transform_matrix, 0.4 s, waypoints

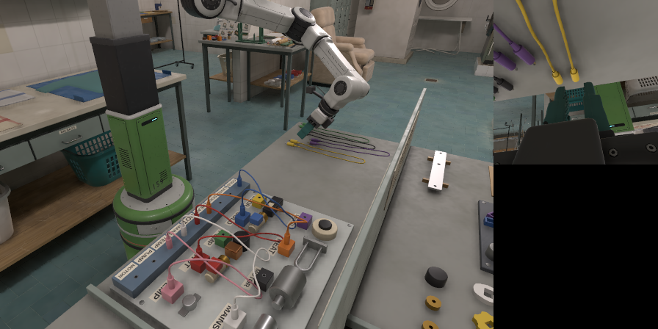R 635 148 67, -58 0 -82, 0 -100 0, 22. Base. Camera 1001 -837 535, -45 73 -50, 85 52 -1
matrix: 0.818 0.005 -0.576 0.635 0.004 -1.000 -0.002 0.148 -0.576 -0.001 -0.818 0.067; gripper: 0.022
base: 0.000 0.000 0.000

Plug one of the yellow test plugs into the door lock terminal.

matrix: 0.642 -0.006 -0.767 0.599 -0.002 -1.000 0.006 0.149 -0.767 -0.002 -0.642 0.021
